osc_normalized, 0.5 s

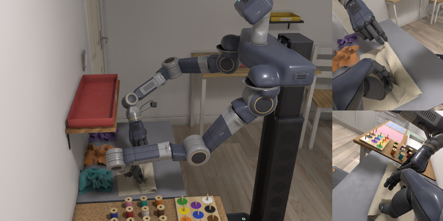R 477 -56 78, -26 0 -97, 0 100 0, 40, tips 15 20 124, 24 74 125, 6 75 125, -10 40 66, -21 39 60. L 513 113 33, -34 0 -94, -1 100 0, 0, tips 16 -43 122, 23 -56 125, 6 -56 124, -10 -43 56, -22 -42 51. Base. Camera 508 1289 942, -8 -89 -44, -100 9 0

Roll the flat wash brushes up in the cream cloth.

[0.000, 0.000, 0.000, 0.000, 0.000, 0.000, 0.18, 0.000, 0.000, 0.000, 0.000, 0.000, 0.000, 0.000, 0.000, 0.000, 0.000, 0.000, 0.000, 0.000, 0.000, 0.000, 0.022, 0.008, 0.006, 0.000, 0.000, 0.000, 0.72, -0.017, 0.163, 0.052, 0.015, -0.098, 0.025, 0.005, -0.085, 0.031, 0.002, 0.015, 0.049, 0.003, 0.016, 0.043, 0.000, 0.000, 0.000]
